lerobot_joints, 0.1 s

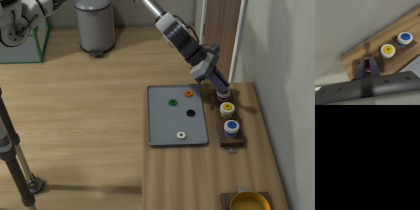R joints -22 101 103 100 117 38 -51, 818 -342 72, 51 -52 -68, -72 -70 0, 13. Torso joints 565. Base. Camera 238 -1142 975, 28 64 -72, 92 -40 0
{"j1.pos": -22.4, "j2.pos": 101.1, "j3.pos": 102.8, "j4.pos": 100.0, "j5.pos": 116.8, "j6.pos": 38.3, "j7.pos": -50.5, "grip.pos": 12, "t1.pos": 564.9, "forward.pos": 0.0, "left.pos": 0.0, "turn_left.pos": 0.0}

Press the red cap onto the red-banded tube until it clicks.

{"j1.pos": -21.8, "j2.pos": 100.2, "j3.pos": 104.2, "j4.pos": 99.3, "j5.pos": 117.4, "j6.pos": 37.8, "j7.pos": -50.7, "grip.pos": 12, "t1.pos": 564.0, "forward.pos": 0.0, "left.pos": 0.0, "turn_left.pos": 0.0}
